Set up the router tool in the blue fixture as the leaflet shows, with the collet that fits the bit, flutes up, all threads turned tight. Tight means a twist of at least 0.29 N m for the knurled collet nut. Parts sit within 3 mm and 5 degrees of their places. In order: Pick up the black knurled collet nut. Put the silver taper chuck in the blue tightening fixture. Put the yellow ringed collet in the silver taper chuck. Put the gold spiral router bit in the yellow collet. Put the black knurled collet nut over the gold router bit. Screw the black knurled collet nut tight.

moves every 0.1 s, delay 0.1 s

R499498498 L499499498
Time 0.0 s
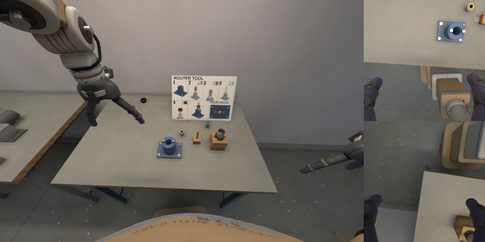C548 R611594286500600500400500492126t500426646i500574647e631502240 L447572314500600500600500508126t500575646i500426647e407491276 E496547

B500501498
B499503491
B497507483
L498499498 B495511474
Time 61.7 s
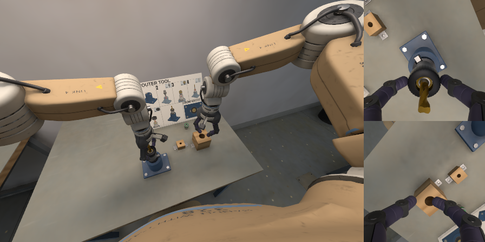C548 R524612331500600500412500547023t500480646i500520647e572518322 L465621313499600500481500402045t500531646i500469646e426532281 E483548

Lt500468487i500545478
Lt500467486i500547476
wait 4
L499498499
hold
hold
L499498498500522500500
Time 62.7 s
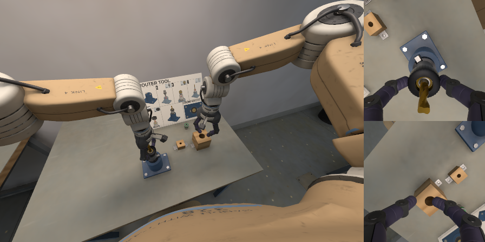C548 R524612331500600500412500547023t500480646i500520647e572518322 L465621313499600500481500402042t500529645i500471646e426532281 E483548

L499498498500545500500
L499498498500554500500
L499498498500554500500e504485498
L499498498499554500500
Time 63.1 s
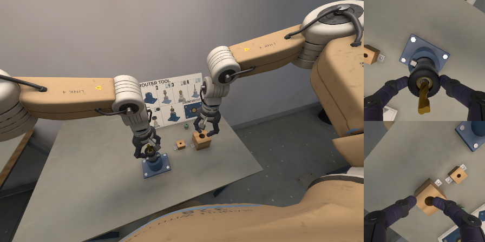C548 R524612331500600500412500547023t500480646i500520647e572518322 L465621312500600501415500447042t500529645i500471646e427527281 E483548

L499498498499555500500
L499498498500554500500
L498498498500554500500
L498498499500554501500
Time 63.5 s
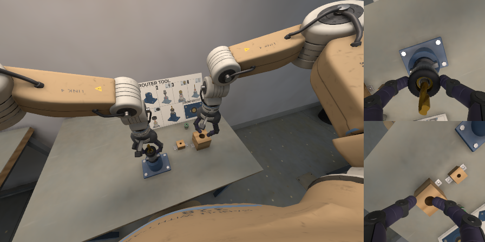C548 R524612331500600500412500547023t500480646i500520647e572518322 L464621312500600500401500515042t500529645i500471646e429522280 E483548

L499498499500554501500e505495499
L499498499500554500500e501500500
L499498499500555500500e499501500
L499498499501554500500e501500500
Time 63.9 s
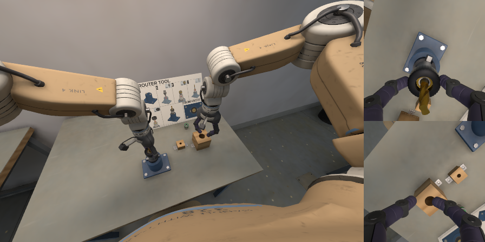C548 R524612331500600500412500547023t500480646i500520647e572518322 L464621313500600500451500587042t500529645i500471646e430521280 E483548

L499498499501555500500e502499500
L499498499500554500500e501503501
L499498499500555501500e501504501
L500498499500555500500e501501500
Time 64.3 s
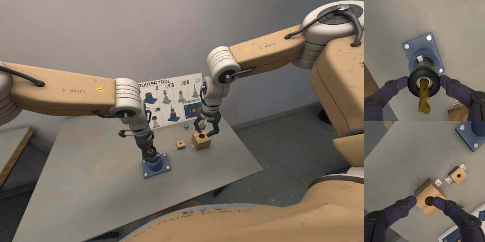C548 R524612331500600500412500547023t500480646i500520647e572518322 L464621313500600500519500598042t500529645i500471646e430522280 E483548

L500498499500555500500e502500500
L500498498501554500500e499501500
L500498498501555500500e500503501
L500498498500554500500
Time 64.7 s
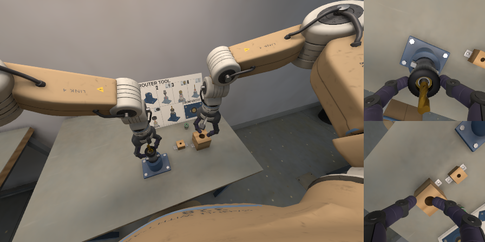C548 R524612331500600500412500547023t500480646i500520647e572518322 L464621313500600500584500554042t500529645i500471646e430522280 E483548

L500498498500555500500e503500500
L500498498500554500500e501504501
L499498498500554500500e501503501
L499498498500554500500e501500500
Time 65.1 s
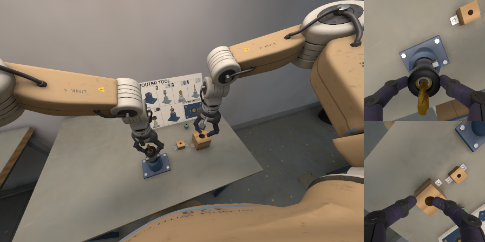C548 R524612331500600500412500547023t500480646i500520647e572518322 L464621313500600500597500477042t500529645i500471646e430522280 E483548

L499498498500552500500t500475491i500537484
L499498498500532500500t500491498i500514497
L499498498500512500500t500501500i500499500
Lt500503500i500497500
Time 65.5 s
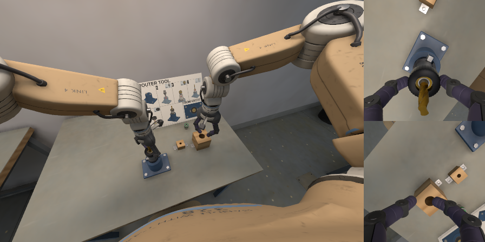C548 R524612331500600500412500547023t500480646i500520647e571518322 L464621313500600500575500433044t500530645i500469646e431520279 E483548

Lt500505500i500495500
Lt500506500i500494500
hold
Li500497500
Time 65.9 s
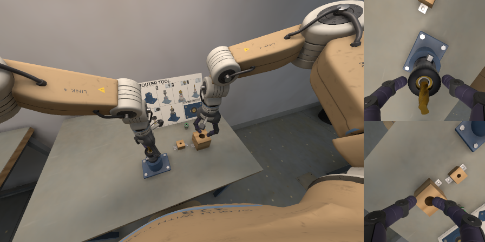C548 R524612331500600500412500547023t500480646i500520647e572518322 L465621313500600500575500433056t500537645i500464646e431520279 E483548

Li500499500
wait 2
L499498498500476500500
L499498498500451500500
L499499498501442500500
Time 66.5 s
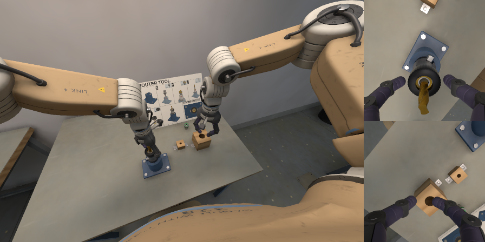C548 R524612331500600500412500547023t500480646i500520647e571518322 L465621313500600500593500463058t500538645i500463646e430522280 E483548

L499499498501442500500
L499499498500442500500
L499499498500441500500
L500499498501441500500
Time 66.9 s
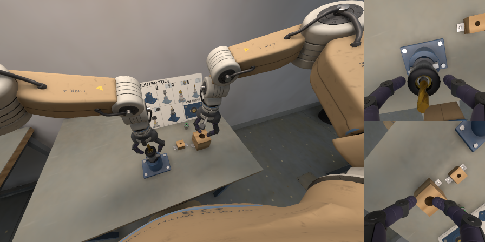C548 R524612331500600500412500547023t500480646i500520647e572518322 L464621313500600500593500538058t500538645i500463646e427528281 E483548

L500499498501441500500e498508501
L499499498500442500500e499502500
L499499498500442500500e500501500
L499499498500442500500e500500500
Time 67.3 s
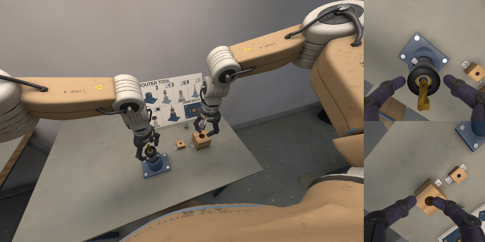C548 R524611331500600500412500547023t500480646i500520647e572518322 L465620313500600500520500598058t500538645i500463646e426529281 E483548

L499498498500442500500
L499498499500441500500e500503501
L499499498500440500500e502498500
L500499498501441500500e502498500
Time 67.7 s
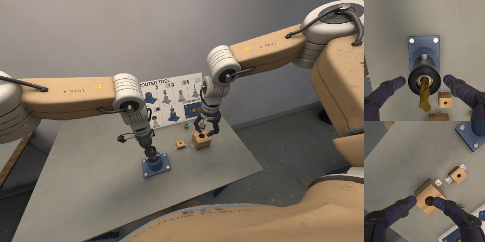C548 R524612331500600500412500547023t500480646i500520647e572518322 L464621313500600500446500584058t500538645i500463646e426530281 E483548

L500499498500442500500e501500500
L499499498500442499500e501500500
L499499498500441499500e499501500
L499498499501442500500e499502500
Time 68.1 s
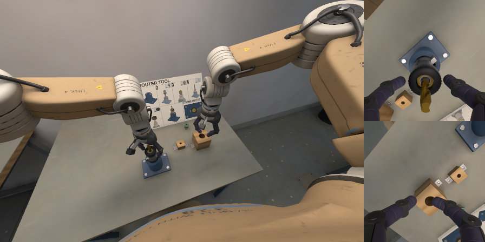C548 R524612331500600500412500547023t500480646i500520647e572518322 L464621313500600500401500512058t500538645i500463646e426530281 E483548

L499499498500442500500e502500500
L499499498500440500500e501499500
L499498499500441500500e500503501
L500499498500442499500e500501500
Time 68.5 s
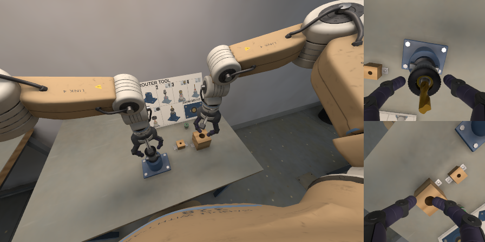C548 R524611331500600500412500547023t500480646i500520647e572518322 L464620313499600500426500432058t500538645i500463646e426530281 E483548

L499499498500444500500t500495500i500506500
L499499498500466500500t500497501i500504500
L499498498501487500500t500487498i500520496
Lt500496500i500505500
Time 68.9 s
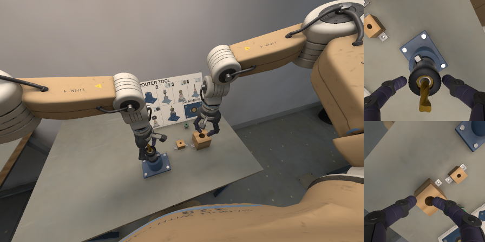C548 R524611331500600500412500547023t500480646i500520647e572518322 L465620313500600500481500402051t500534646i500467646e426531281 E483548

Lt500499500i500501500
Lt500487497i500519495
L499499499500500500500t500474491i500537485
Lt500467487i500547477
hold
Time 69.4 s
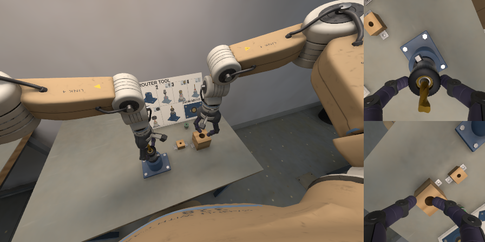C548 R524611331500600500412500547023t500480646i500520647e572518322 L465620313500600500481500402042t500530645i500471646e426531281 E483548

Lt500467487i500546477
hold
hold
L499498498500522500500
L499499498500545500500
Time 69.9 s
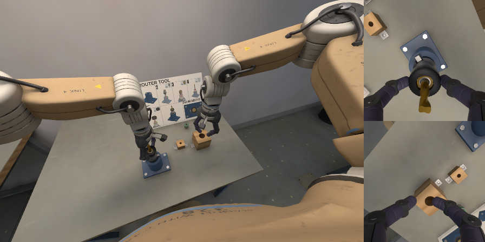C548 R524611331500600500412500547023t500480646i500520647e572518322 L464620313500600500470500405042t500530645i500472646e426530281 E483548

L499499498500554500500e505487499
L499498498500554500500
L499499497500554500500
L499499498500556500500
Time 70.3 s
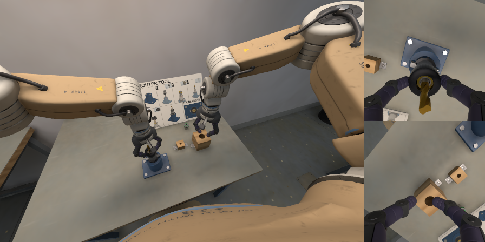C548 R524612331500600500412500547023t500480646i500520647e571518322 L464621313500600500410500456042t500530645i500471646e427526281 E483548

L499499498500554500500e509489498
L499498497500554500500
L499498498500554501500e505495499
L499499498500554501500e502501500
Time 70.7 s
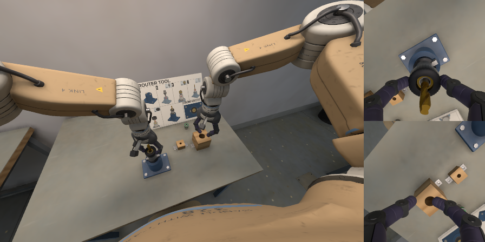C548 R524612331500600500412500547023t500480646i500520647e571518322 L464621312500600500406500534042t500530645i500471646e430521280 E483548

L499499498500555500500e500501500
L499498498500554500500e500501500
L499499498500555500500e501503501
L499499498500554500500e500503501
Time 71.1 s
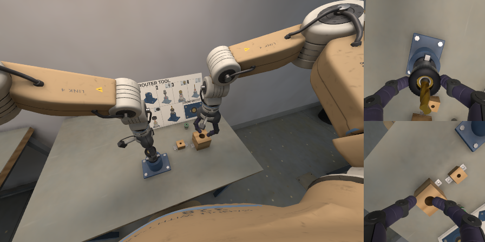C548 R524612331500600500412500547023t500480646i500520647e572518322 L464621312500600500469500595042t500530645i500472646e430521280 E483548

L499499498500554500500
L499499498500555500500e502500500
L499499498500555500500e500504501
L499499498500554500500e499504501
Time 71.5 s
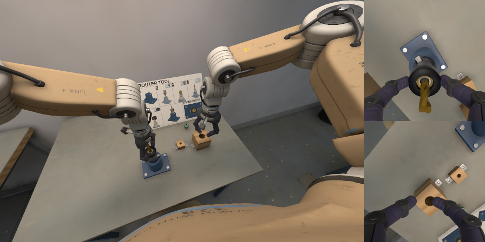C548 R524612331500600500412500547023t500480646i500520647e572518322 L464621313500600500538500592042t500530645i500472646e430521280 E483548

L499499498501555500500e501500500
L499499498501554500500e501500500
L499498498500555501500e501501500
L499499498500553501500e501504501
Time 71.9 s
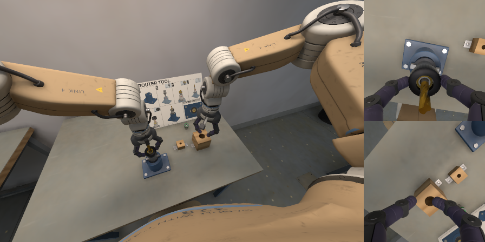C548 R524612331500600500412500547023t500480646i500520647e572518322 L464621313500600500593500536042t500530645i500472646e430521280 E483548

L499499498500555500500e502503501
L499499498500555500500e501503501
L499499498500555500500
L499499498500550500500t500474491i500536485
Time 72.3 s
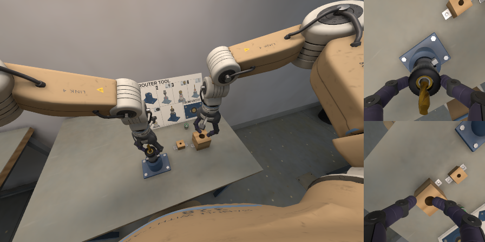C548 R524612331500600500412500547023t500480646i500520647e571518322 L464621313500600500590500457042t500530645i500471646e430521279 E483548

L499499498500531500500t500491498i500513497
L499498498500512500500t500501500i500499500
Lt500503500i500497500
Lt500505500i500496500
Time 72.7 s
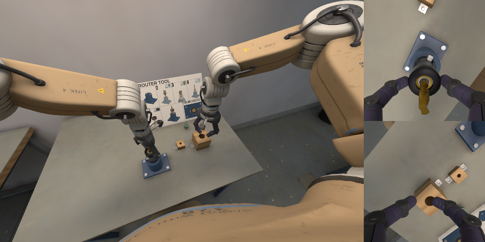C548 R524612331500600500412500547023t500480646i500520647e571518322 L464621313500600500574500433047t500532645i500469646e431519279 E483548

Lt500506500i500494500
hold
Lt500502500
hold
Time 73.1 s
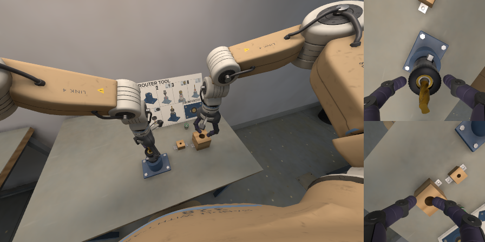C548 R524612331500600500412500547023t500480646i500520647e572518322 L464621313500600500574500433058t500538645i500463646e431519279 E483548

hold
L499499498500475500500t500500501
L499499498500451500500
L499499499500443500500
L500499498500442500500
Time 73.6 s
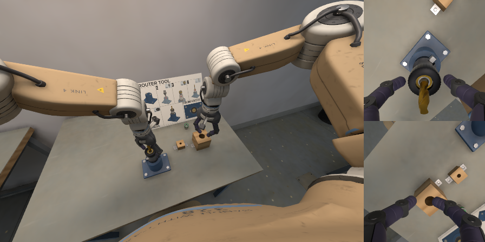C548 R524612331500600500412500547023t500480646i500520647e571518322 L464621313500600500597500474058t500538646i500463646e429523280 E483548

L500499498501442500500
L499499498501441500500
L499499498500442500500
L500499498500441500500
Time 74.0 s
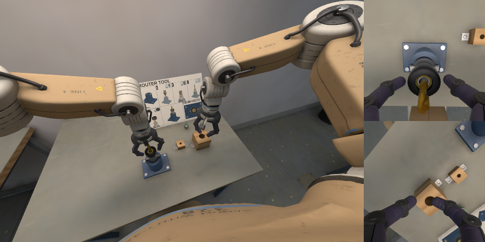C548 R524612331500600500412500547023t500480646i500520647e572518322 L464621313500600500583500556058t500538646i500463646e426529281 E483548

L500499498500440500500e500507501
L499499498500441500500e501500500
L499498498500442500500
L500498498500442500500e501501500
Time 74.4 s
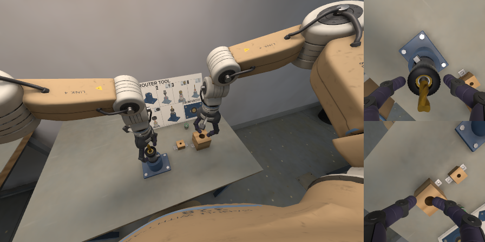C548 R524612331500600500412500547023t500480646i500520647e572518322 L464621313500600500509500600058t500538646i500463646e426531281 E483548

L499499499500441500500e502498500
L499499498500442500500e502498500
L499499498500442500500e502500500
L500499498501442500500e502500500
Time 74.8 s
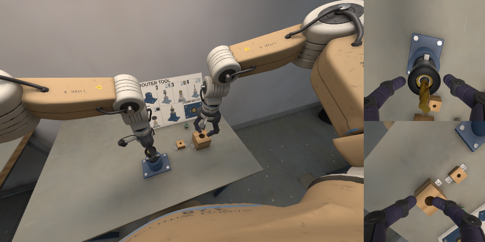C548 R524611331500600500412500547023t500480646i500520647e572518322 L464621313500600500429500570058t500538646i500463646e426530281 E483548

L500498499501442500500
L499498498500440499500e500502500
L499500498500440499500e501499500
L499499498500441500500e501499500
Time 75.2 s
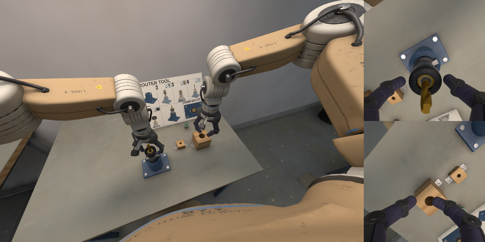C548 R524611331500600500412500547023t500480646i500520647e572518322 L465620313500600500400500492058t500538646i500463646e426529281 E483548

L499498498500440500500e501500500
L499499498500442500500e501500500
L499499499501442500500
L500499499501446500500t500494500i500506501e499504501
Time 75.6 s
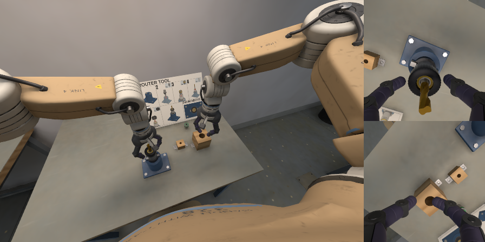C548 R524611331500600500412500547023t500480646i500520647e572518322 L464621313499600500443500418058t500538646i500463646e426530281 E483548

L499499498500465499500t500497499i500504500
Lt500486497i500520496e501498500
Lt500495500i500505500
Lt500498500
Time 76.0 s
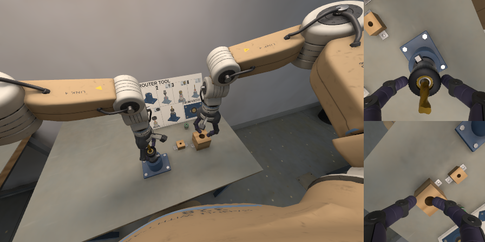C548 R524612331500600500412500547023t500480646i500520647e572518322 L464622313500600500482500402045t500532645i500470646e426531281 E483548

Lt500486497i500521495
Lt500473490i500539484
Lt500467486i500546476
Li500545477
